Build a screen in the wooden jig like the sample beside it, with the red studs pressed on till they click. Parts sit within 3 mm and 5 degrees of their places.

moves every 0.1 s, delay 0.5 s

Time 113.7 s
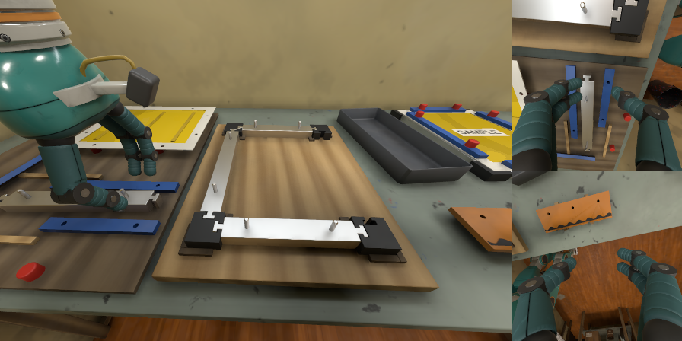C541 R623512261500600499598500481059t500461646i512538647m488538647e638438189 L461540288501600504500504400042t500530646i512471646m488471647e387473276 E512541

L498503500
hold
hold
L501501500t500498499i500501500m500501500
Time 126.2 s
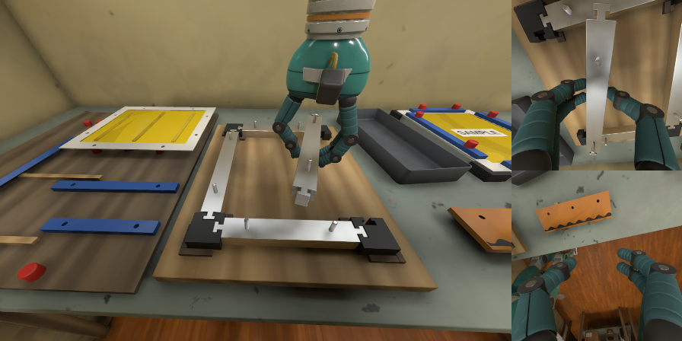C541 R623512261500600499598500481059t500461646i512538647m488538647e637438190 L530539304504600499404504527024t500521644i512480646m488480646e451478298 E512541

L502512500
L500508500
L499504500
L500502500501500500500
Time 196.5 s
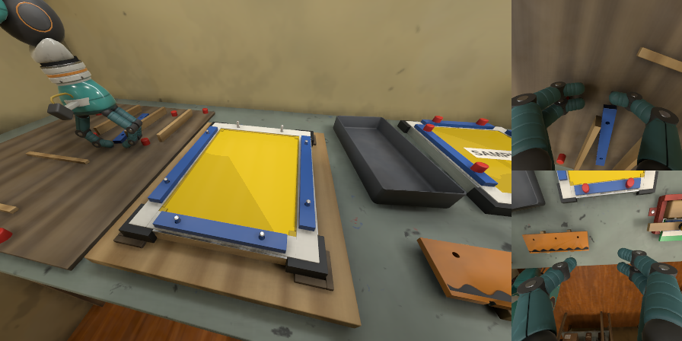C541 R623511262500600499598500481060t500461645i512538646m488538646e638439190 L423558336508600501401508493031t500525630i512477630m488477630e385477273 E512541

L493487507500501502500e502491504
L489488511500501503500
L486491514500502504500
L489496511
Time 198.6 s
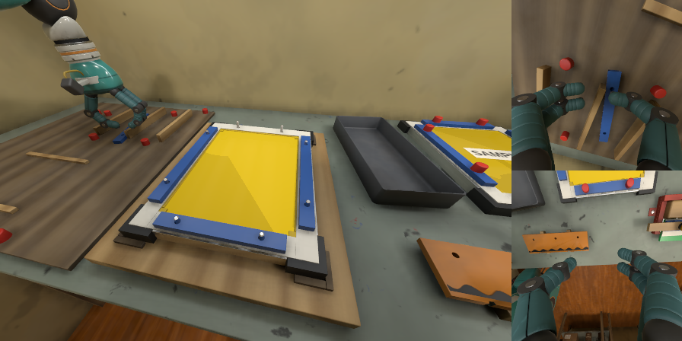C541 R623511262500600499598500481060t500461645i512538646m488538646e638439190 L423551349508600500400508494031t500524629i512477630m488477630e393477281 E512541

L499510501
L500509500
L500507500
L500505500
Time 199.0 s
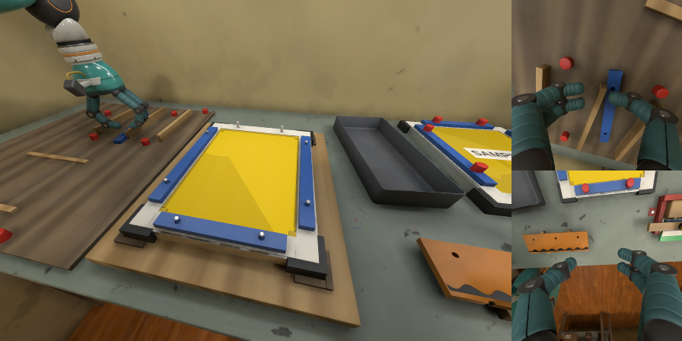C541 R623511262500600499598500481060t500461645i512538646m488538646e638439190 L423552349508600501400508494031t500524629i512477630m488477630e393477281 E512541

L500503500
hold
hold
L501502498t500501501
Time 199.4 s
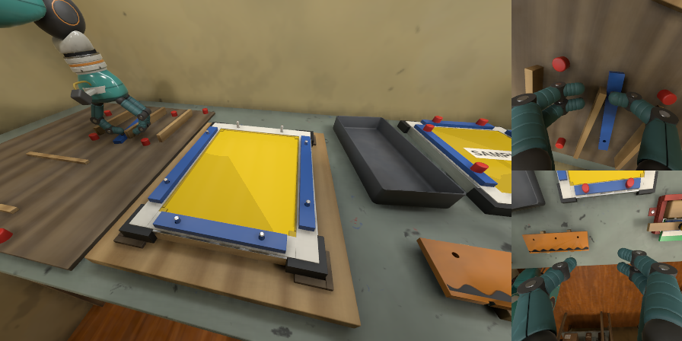C541 R623511262500600499598500481060t500461645i512538646m488538646e638439190 L423557350508600501401508493031t500524629i512477630m488477630e394480281 E512541

L501502495t500501502
L501501490
L501502484
L501502480
L501502479t500502502
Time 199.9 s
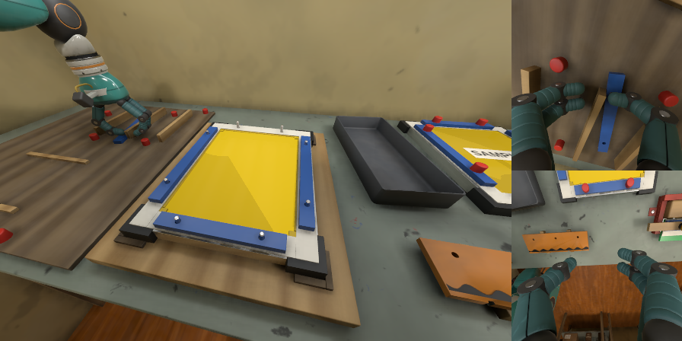C541 R623511262500600499598500481060t500461645i512538646m488538646e638439190 L422557350507600501401507493030t500523628i512477630m488477630e395480281 E512541

L500502479
L500502479
L501502482e490493491
L500502487
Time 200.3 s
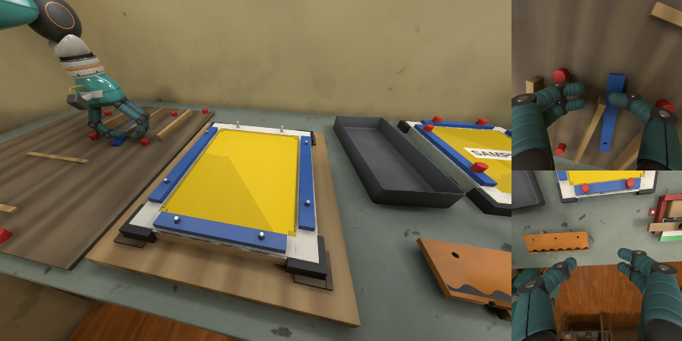C541 R623511262500600499598500481060t500461645i512538646m488538646e638439190 L423557345507600501401507493030t500523629i512477630m488477630e392479279 E512541

L500502492
L500502495
L500501497
L499499499t500502501
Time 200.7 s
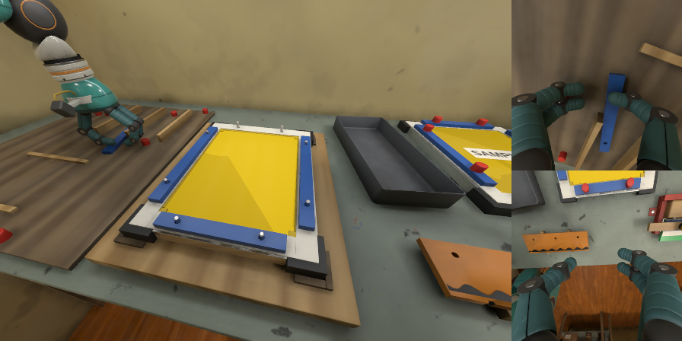C541 R623511262500600499598500481060t500461645i512538646m488538646e638439190 L423557337507600501401507493030t500524629i512477630m488477630e386477274 E512541

L497494503500500500500
L493488508500501501500t500502501
L488487514500501503500t500500499
L485491517500501504500t500499499
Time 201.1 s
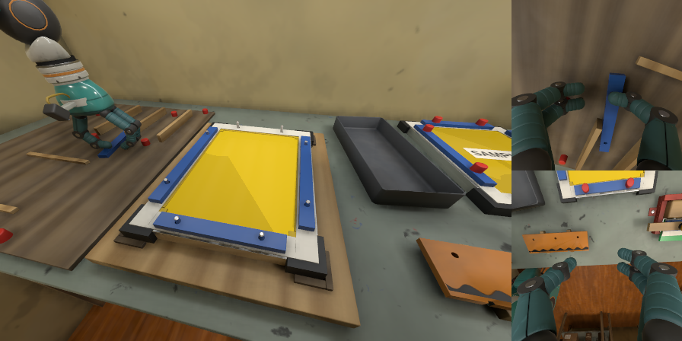C541 R623511262500600499598500481060t500461645i512538646m488538646e638439190 L423557334507600501401507493030t500524630i512477630m488477630e384476272 E512541

L489496513500501503500
L494499508500501502500
hold
L499500501
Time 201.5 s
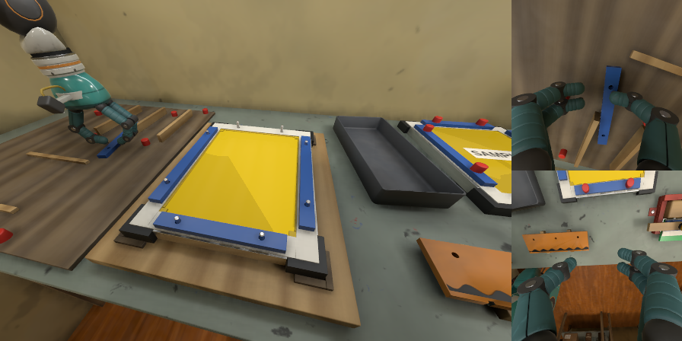C541 R623511262500600499598500481060t500461645i512538646m488538646e638439190 L421554336506600501400506494032t500526631i512477630m488477630e384475273 E512541

hold
hold
L499505499
L499511498
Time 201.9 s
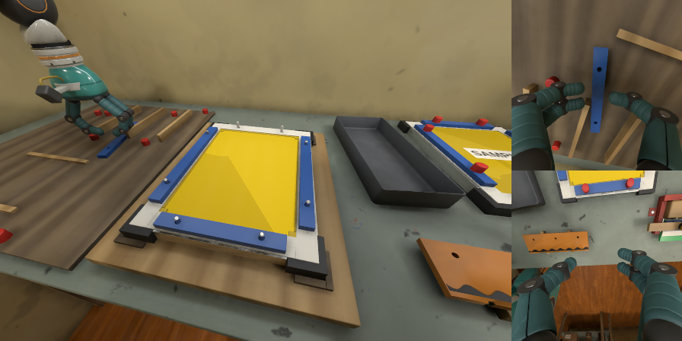C541 R623511262500600499598500481060t500461645i512538646m488538646e638439190 L417552341502600500400502495031t500525630i512477630m488477630e386474275 E512541

L499514498
L500514499
L500512500
L500510500t500496500i500504500m500504500
L500506500t500495500i500505500m500505500
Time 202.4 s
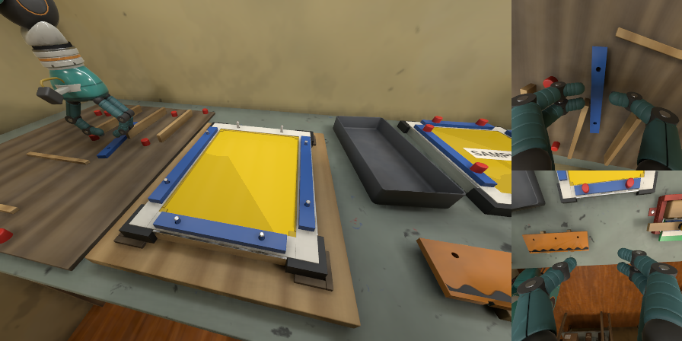C541 R623511262500600499598500481060t500461645i512538646m488538646e638439190 L417553341502600501400502495031t500525630i512477630m488477630e386475275 E512541

L500504500i500505500m500505500
Lt500497500i500505500m500505500
Li500505500m500505500
Lt500498500i500505500m500505500
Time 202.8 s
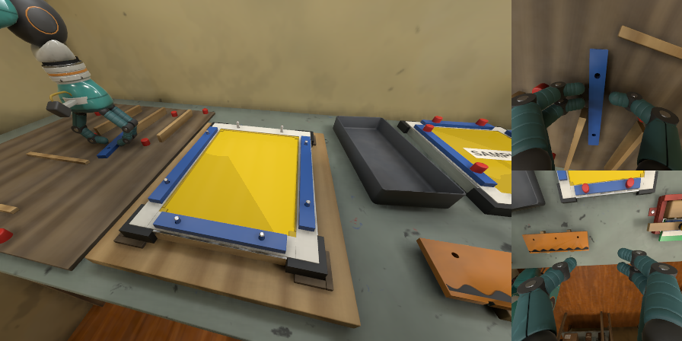C541 R623511262500600499598500481060t500461645i512538646m488538646e638439190 L417559341502600501400502495031t500525630i512477630m488477630e387478275 E512541

Lt500497500i500505500m500502500
Lt500501500i500501500
Lt500494497i500504497m500505497
Lt500488493i500509494m500510494
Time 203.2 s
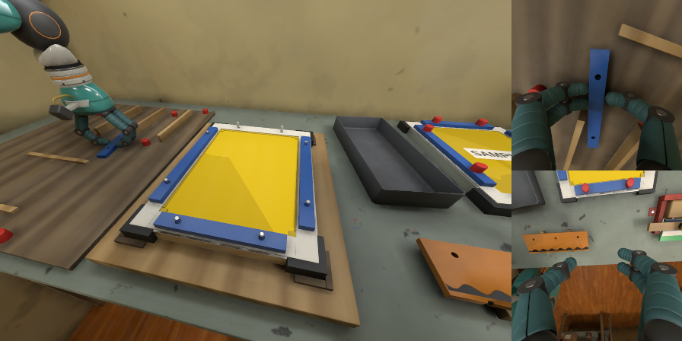C541 R623511262500600499598500481060t500461645i512538646m488538646e638439190 L416560341502600501400502495020t500520629i512483630m488483630e387478275 E512541

Lt500483490i500513492m500514492
L501500500t500485491i500512493m500513493
L501493500t500484491i500514493m500514493
L501483500
L504471501500498500500
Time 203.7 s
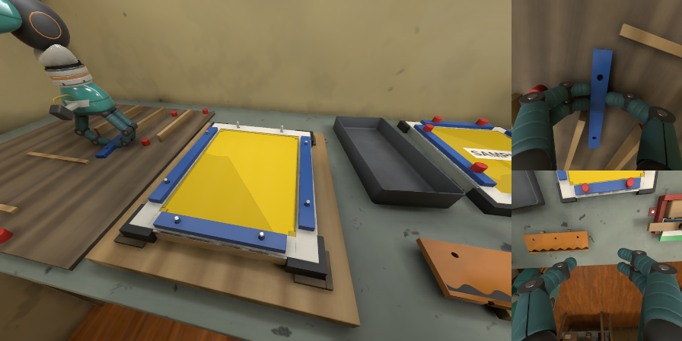C541 R623511262500600499598500481060t500461645i512538646m488538646e638439190 L417560341502600501400502495016t500519628i512486630m488486630e387478275 E512541

L512466500500495500500i500514493
L529469500500489500500
L544477501500483500500e513493514
L556488502500478500500e522500520
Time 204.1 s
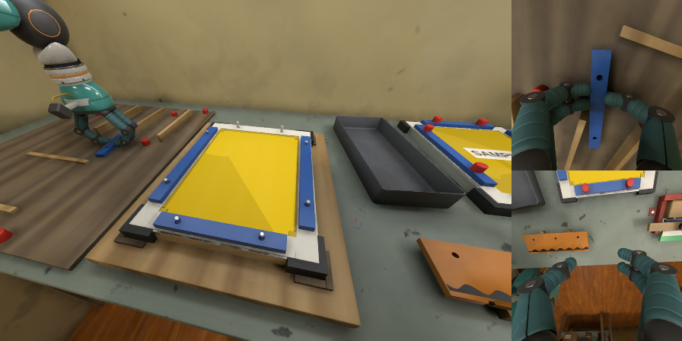C541 R623511262500600499598500481060t500461645i512538646m488538646e638439190 L417558341502600500400502495015t500518628i512486629m488486630e387478275 E512541

L561496502500476501500e529506523
L563499502500475501500e534509524
L563500502500475500500e538510523
L563501502500475500500e542510522
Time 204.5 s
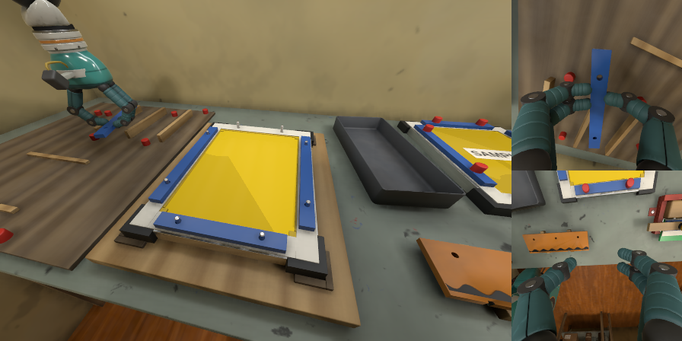C541 R623511262500600499598500481060t500461645i512538646m488538646e638439190 L425545341502600501401502483015t500518628i512486630m488486630e387473276 E512541

L563500502501475500500e545508520
L563501501500475501500e549508519
L563499502501475500500e553506516
L563500501500475500500e556505513
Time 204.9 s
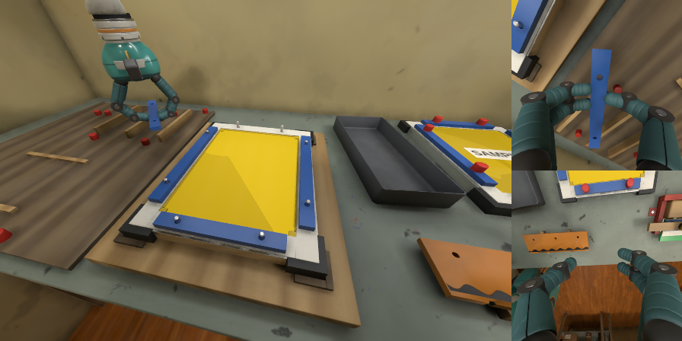C541 R623511262500600499598500481060t500461645i512538646m488538646e638439190 L451543342500600501413501450015t500518628i512486630m488486630e399474285 E512541

L562499502501476500500
L558502501500477501500
L552500502500479500500
L541499502500484500500
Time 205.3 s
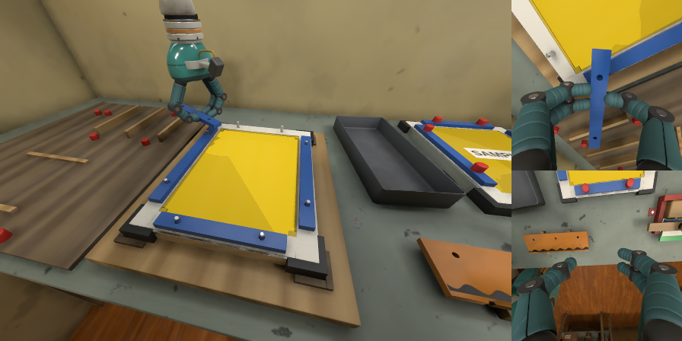C541 R623511262500600499598500481060t500461645i512538646m488538646e638439190 L478543343499600501437501422015t500518628i512486630m488486630e418478294 E512541

L528500500500489500500
L515501500501494500500
L506503501501497500500
L501505501
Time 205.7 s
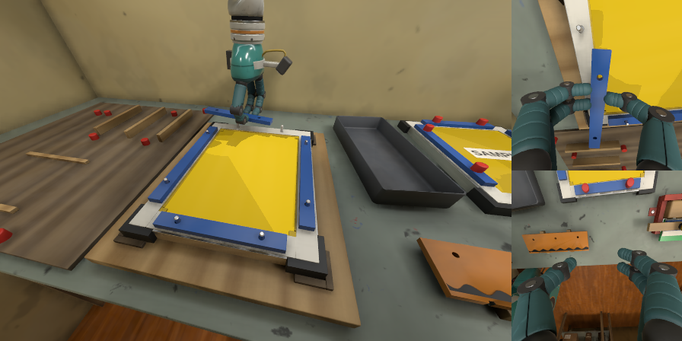C541 R623511262500600499598500481060t500461645i512538646m488538646e638439190 L504543344498600501468500405015t500518628i512486630m488486630e443480298 E512541

L500505500
hold
L500501500
hold
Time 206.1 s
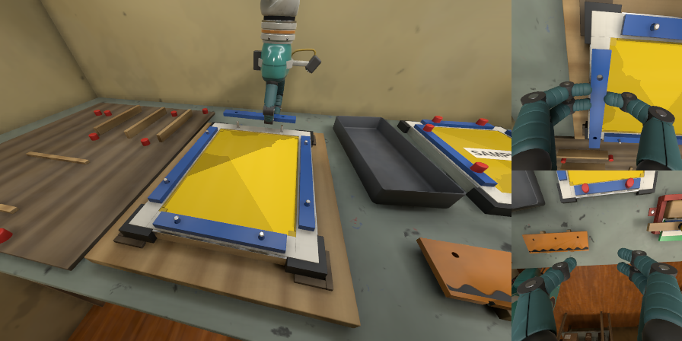C541 R623511262500600499598500481060t500461645i512538646m488538646e638439190 L515544344498600501482500402015t500518628i512486630m488486630e458480297 E512541

hold
hold
L500501500
L500503499500501500500
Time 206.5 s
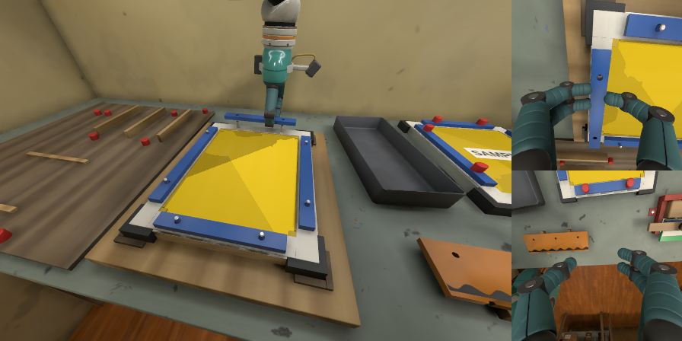C541 R623511262500600499598500481060t500461645i512538646m488538646e638439190 L515545344498600501482500402015t500518628i512486630m488486630e458480297 E512541

L500504499
L500503500500501500500
L500502500
L500502500
L500504500500500499500
L500504500
L500504500
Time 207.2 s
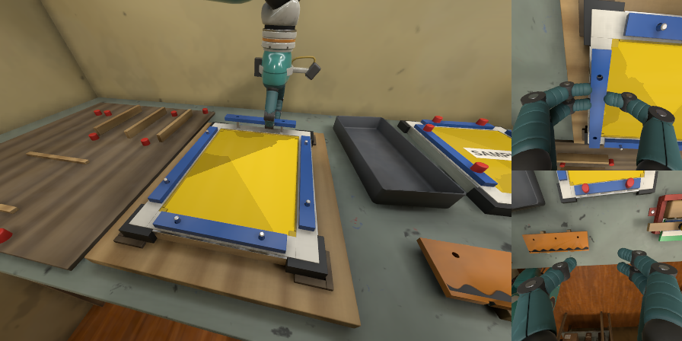C541 R623511262500600499598500481060t500461645i512538646m488538646e638439190 L515547344498600501481500402015t500518628i512486630m488486630e458481297 E512541

L500505500
L500506500
L500505500
L500503500
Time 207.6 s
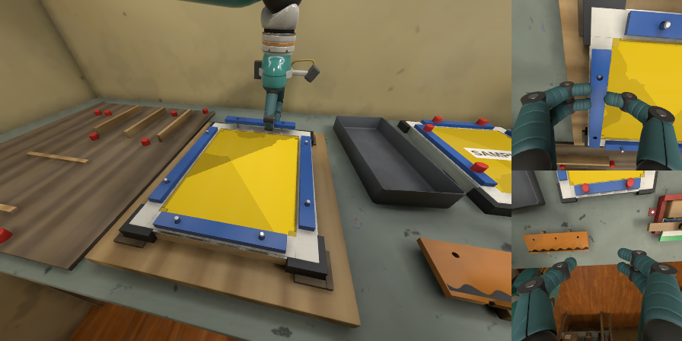C541 R623511262500600499598500481060t500461645i512538646m488538646e638439190 L515548344498600501481500402015t500518628i512486630m488486630e458482297 E512541

L500503500
hold
hold
Lt500487493i500511495m500511495
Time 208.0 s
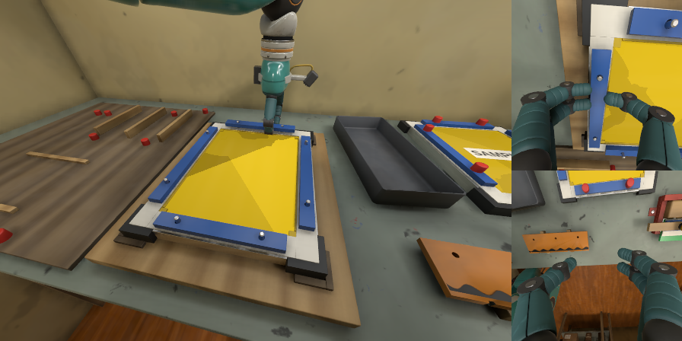C541 R623511262500600499598500481060t500461645i512538646m488538646e638439190 L515550344499600501481501402015t500518628i512486630m488486630e459483296 E512541

L500502500t500496498i500504499m500504499
Lt500501500i500499500m500499500
Lt500502500i500498500m500498500
Lt500503500i500496500m500496500
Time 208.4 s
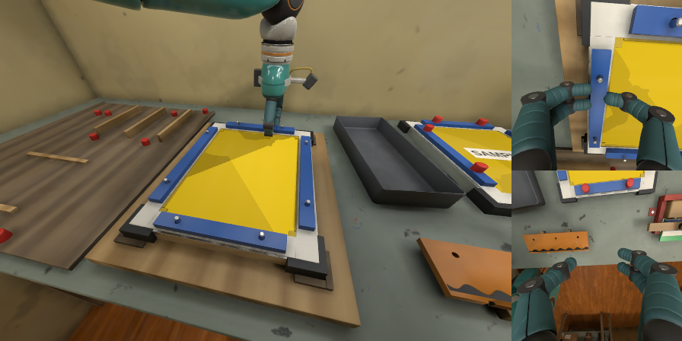C541 R623511262500600499598500481060t500461645i512538646m488538646e638439190 L515551344499600501481501402015t500518628i512486630m488486630e459483296 E512541

Lt500504500i500495500m500496500
Lt500507502i500491501m500491501
Lt500506501i500490501m500491501
Lt500505502i500495501m500494501
Lt500504502m500499500
L500497500i500501500
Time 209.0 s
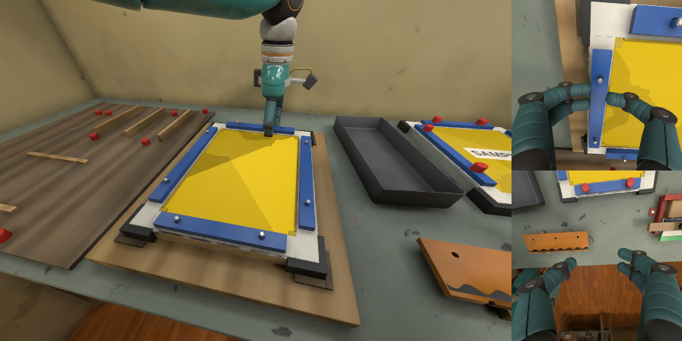C541 R623511262500600499598500481060t500461645i512538646m488538646e638439190 L515551344499600501481501402019t500521628i512484629m488484630e459483296 E512541

L500492499t500503503i500501500m500501500
L500483500t500501502
L500477500t500497500
L500481500e496487504
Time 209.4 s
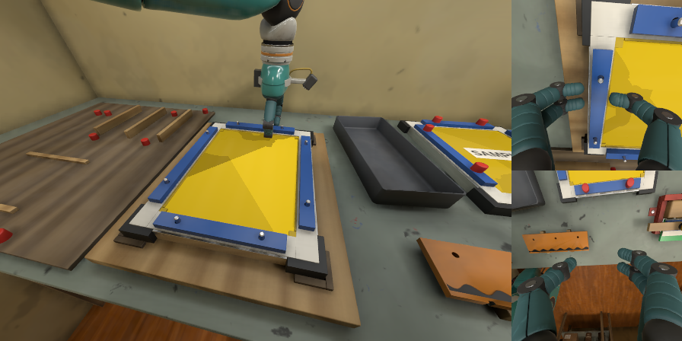C541 R623511262500600499598500481060t500461645i512538646m488538646e638439190 L515551344499600501481501402032t500525628i512476630m488476630e459484296 E512541

L500489500t500497499e498491502
L500496501
hold
L500500500
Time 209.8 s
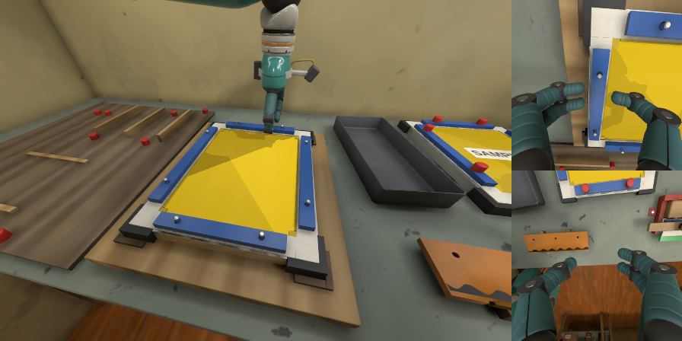C541 R623511262500600499598500481060t500461645i512538646m488538646e638439190 L515546344499600501481501402034t500528631i512477630m488477630e458482297 E512541

hold
hold
Lt500504504i500496504m500496504
Lt500517514i500483514m500482514
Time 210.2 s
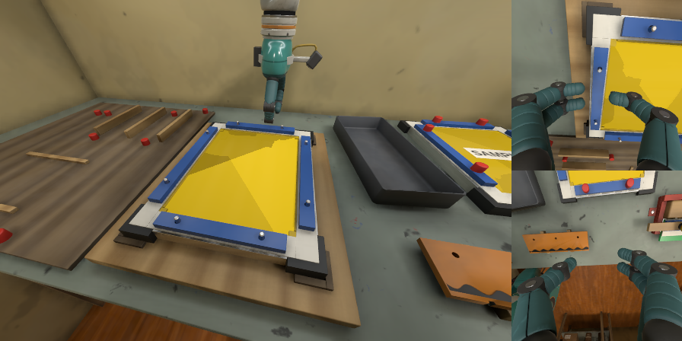C541 R623511262500600499598500481060t500461645i512538646m488538646e638439190 L515542344499600501481501402031t500524630i512477630m488477630e457478298 E512541

Lt500533517i500464517m500464517
Lt500541511i500461512m500461512
Li500468503m500468503
Lt500520498i500483499
Li500492498m500492498
Li500497499m500497499
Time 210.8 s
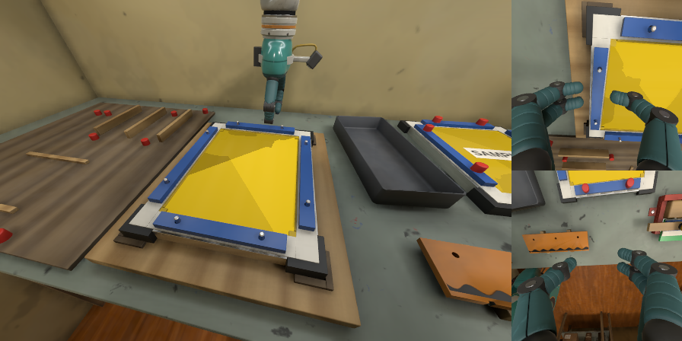C541 R623511262500600499598500481060t500461645i512538646m488538646e638439190 L515542344499600501481501402042t500530635i512471636m488471636e457478298 E512541

Lt500498500i500502500m500502500
L496497500t500487500i500511500m500511500
L490494502500499500500i500512500m500512500
L475495506500496499500t500490499i500511499m500510499
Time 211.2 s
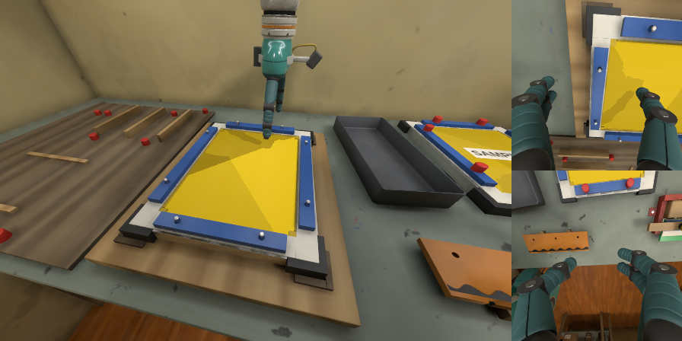C541 R623511262500600499598500481060t500461645i512538646m488538646e638439190 L515542344499600501481501402125t500571647i512429647m488429647e457478298 E512541

L460498510500494499500t500493499i500511499m500510499
L448500513500493499500t500495500i500512500m500511500
L446499514500492499500t500495500i500513500m500512500
L453500512500493500500t500494500i500513500m500513500
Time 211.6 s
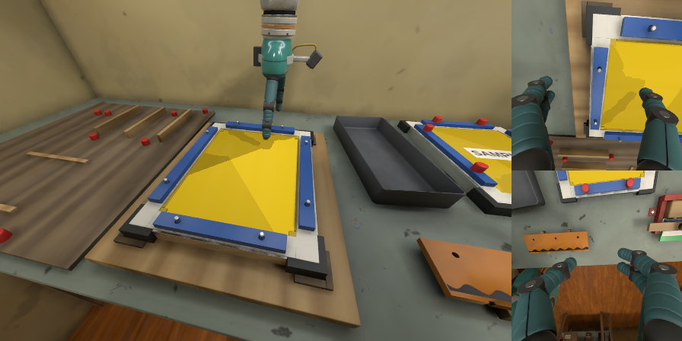C541 R623511262500600499598500481060t500461645i512538646m488538646e638439190 L514542344499600501481501402122t500570646i512431647m488431647e456478298 E512541

L463500510500495500500t500492500i500512500m500512500e474497498
L477500506500497500500t500492500i500512500m500512500e484496499
L488500503500498500500t500491500i500512500m500512500
L496500501t500491500i500512500m500512500
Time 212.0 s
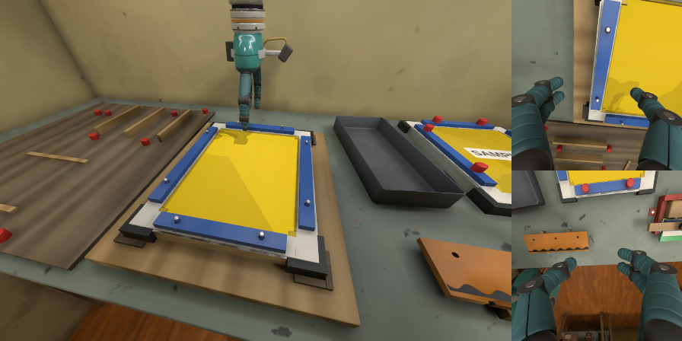C541 R623511262500600499598500481060t500461645i512538646m488538646e638439190 L499540348500600501488501401096t500558645i512446646m488445646e443479299 E512541

Lt500491500i500512500m500512500
Lt500490500i500512500m500512500
Lt500488500i500505500m500505500
Lt500488500i500505500m500505500
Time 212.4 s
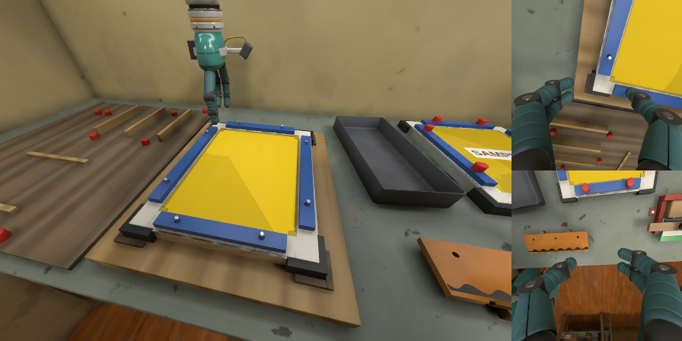C541 R623511262500600499598500481060t500461645i512538646m488538646e638439190 L483540352500600501497501400073t500550646i512461646m488460647e431478298 E512541

Lt500488500m500504500
Lt500498500m500502500 B500503497
Lt500490497i500509498m500510498 B501508492
Lt500495500i500501500m500501500 B501513486
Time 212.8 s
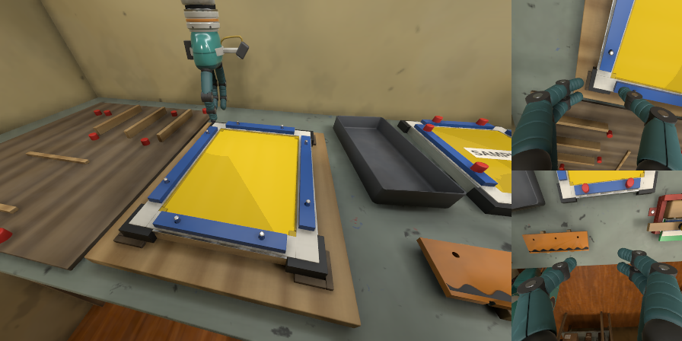C541 R623511262500600499598500481060t500461645i512538646m488538646e638439190 L481540352500600501497501400048t500539646i512475647m488474647e430478298 E512541

Lt500490497i500506498m500506498 B502519481
Lt500501501i500496501m500497501 B503524476
Lt500501501 B503528471
B503531468
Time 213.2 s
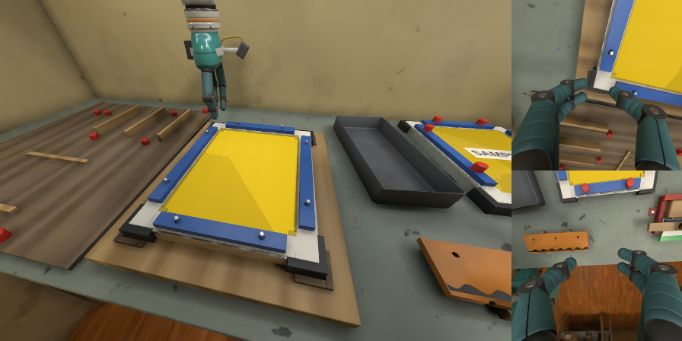C541 R622511262500600499598500481060t500461645i512538646m488538646e637439190 L481540352500600501497501400031t500526646i512480646m488479647e430478298 E512541

B504534465
B505536463
B505536463
B504536463
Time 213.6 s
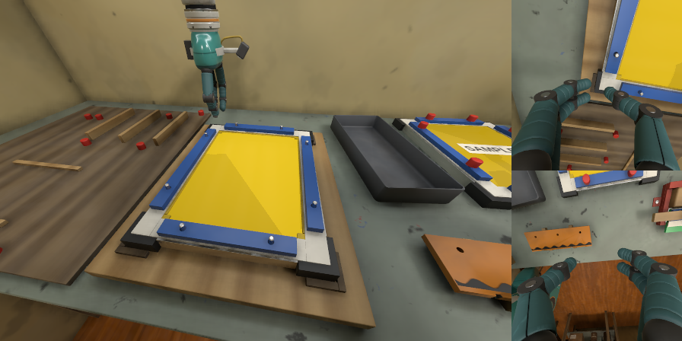C541 R623511262500600499598500481060t500461645i512538646m488538646e637439190 L481540352500600502497502400019t500519644i512484645m488483645e430478298 E512541

B504535464
B504533466
B503529470
B503525474
